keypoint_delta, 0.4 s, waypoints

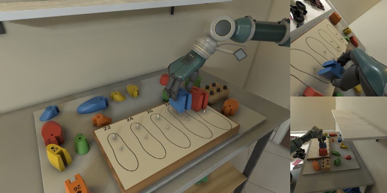R 109 307 491, -9 98 15, -86 0 -51, 34, tips 15 20 124, 23 70 125, 6 68 125, -10 42 56, -22 42 51. Base. Camera 1226, -1 54 84, 100 1 0

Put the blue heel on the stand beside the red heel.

R500503500487499494513500508t503529492i498487496m499487495r500500500l501499501 B500500500
